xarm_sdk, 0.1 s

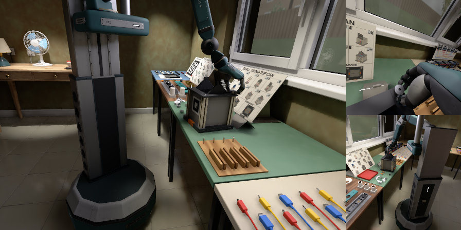R 539 390 903, -8 31 -95, 97 23 0, 19, tips 8 28 123, 23 64 125, 6 60 123. Base. Camera 959 -397 1095, -67 64 -36, 67 74 5
arm.set_servo_cartesian([538.8, 389.8, 902.9, -179.8, -18.4, 103.5])
arm.set_gripper_position(170)
arm.move_thumb(8.5, 27.9, 123.4)
arm.move_index(23.4, 64.4, 125.0)
arm.move_middle(5.8, 59.9, 122.7)
base.move(0.0, 0.0, 0.0)

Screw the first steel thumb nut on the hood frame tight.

arm.set_servo_cartesian([539.5, 391.2, 902.4, -179.9, -18.5, 103.4])
arm.set_gripper_position(271)
arm.move_thumb(13.5, 21.9, 123.4)
arm.move_index(23.6, 69.6, 125.0)
arm.move_middle(6.8, 69.9, 123.7)
base.move(-0.1, 0.0, 0.0)
